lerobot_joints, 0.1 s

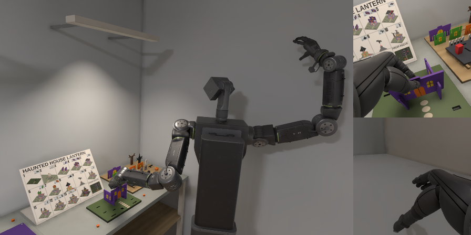R joints 38 109 59 85 128 -60 -17, 126 -361 960, 96 28 -6, -8 45 89, 81, tips 13 -10 103, 18 89 104, 3 90 105, -11 90 102, -24 88 86. L joints -57 -2 68 107 79 -40 -3, 33 565 108, 41 -9 -91, -36 -93 -7, 0, tips 13 -33 105, 14 -46 106, 6 -37 57, -8 -35 50, -18 -34 46. Torso joints 854. Base. Camera -1123 108 818, 97 11 -21, 12 -99 6
{"right_j1.pos": 37.9, "right_j2.pos": 109.0, "right_j3.pos": 58.7, "right_j4.pos": 84.9, "right_j5.pos": 127.9, "right_j6.pos": -60.1, "right_j7.pos": -16.6, "right_grip.pos": 100, "right_thumb_x.pos": 12.6, "right_thumb_y.pos": -10.4, "right_thumb_z.pos": 103.3, "right_index_x.pos": 17.7, "right_index_y.pos": 89.1, "right_index_z.pos": 104.2, "right_middle_x.pos": 3.3, "right_middle_y.pos": 89.7, "right_middle_z.pos": 105.2, "right_ring_x.pos": -10.5, "right_ring_y.pos": 90.0, "right_ring_z.pos": 102.1, "right_little_x.pos": -23.7, "right_little_y.pos": 87.9, "right_little_z.pos": 85.7, "left_j1.pos": -57.2, "left_j2.pos": -1.7, "left_j3.pos": 68.1, "left_j4.pos": 107.0, "left_j5.pos": 78.5, "left_j6.pos": -39.8, "left_j7.pos": -3.1, "left_grip.pos": 0, "left_thumb_x.pos": 13.0, "left_thumb_y.pos": -33.3, "left_thumb_z.pos": 104.7, "left_index_x.pos": 13.9, "left_index_y.pos": -45.7, "left_index_z.pos": 106.1, "left_middle_x.pos": 5.7, "left_middle_y.pos": -37.1, "left_middle_z.pos": 57.0, "left_ring_x.pos": -8.1, "left_ring_y.pos": -35.3, "left_ring_z.pos": 50.1, "left_little_x.pos": -18.1, "left_little_y.pos": -33.9, "left_little_z.pos": 45.7, "t1.pos": 854.5, "forward.pos": 0.0, "left.pos": 0.0, "turn_left.pos": 0.0}

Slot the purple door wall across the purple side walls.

{"right_j1.pos": 37.8, "right_j2.pos": 109.0, "right_j3.pos": 58.7, "right_j4.pos": 84.9, "right_j5.pos": 127.9, "right_j6.pos": -60.1, "right_j7.pos": -16.6, "right_grip.pos": 100, "right_thumb_x.pos": 12.5, "right_thumb_y.pos": -10.3, "right_thumb_z.pos": 103.3, "right_index_x.pos": 17.8, "right_index_y.pos": 89.0, "right_index_z.pos": 104.3, "right_middle_x.pos": 3.3, "right_middle_y.pos": 89.6, "right_middle_z.pos": 105.3, "right_ring_x.pos": -10.6, "right_ring_y.pos": 89.9, "right_ring_z.pos": 102.2, "right_little_x.pos": -23.7, "right_little_y.pos": 87.8, "right_little_z.pos": 85.8, "left_j1.pos": -55.8, "left_j2.pos": -1.6, "left_j3.pos": 67.1, "left_j4.pos": 104.6, "left_j5.pos": 78.9, "left_j6.pos": -38.8, "left_j7.pos": -5.5, "left_grip.pos": 1, "left_thumb_x.pos": 14.4, "left_thumb_y.pos": -39.5, "left_thumb_z.pos": 102.7, "left_index_x.pos": 14.8, "left_index_y.pos": -39.1, "left_index_z.pos": 104.0, "left_middle_x.pos": 5.7, "left_middle_y.pos": -37.1, "left_middle_z.pos": 56.9, "left_ring_x.pos": -8.1, "left_ring_y.pos": -35.4, "left_ring_z.pos": 49.8, "left_little_x.pos": -17.8, "left_little_y.pos": -33.9, "left_little_z.pos": 45.7, "t1.pos": 854.5, "forward.pos": -0.1, "left.pos": 0.3, "turn_left.pos": 0.0}
